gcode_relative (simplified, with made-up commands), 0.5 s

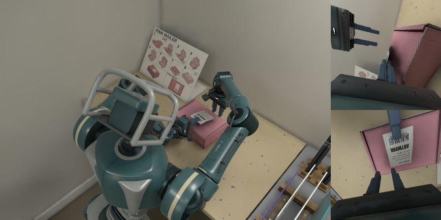R 565 -42 148, 1 -1 -100, 21 98 -1, 30. L 487 23 110, 97 -18 -16, -16 3 -99, 0. Base. Camera -306 -407 1089, 55 43 -71, 63 -78 1

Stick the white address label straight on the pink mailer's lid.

T1 G91 G1 X13.3 Y45.5 Z-53.2
T2 G91 G1 X-3.2 Y0.9 Z-13.0 A0.0 B0.0 C0.0 S0.2
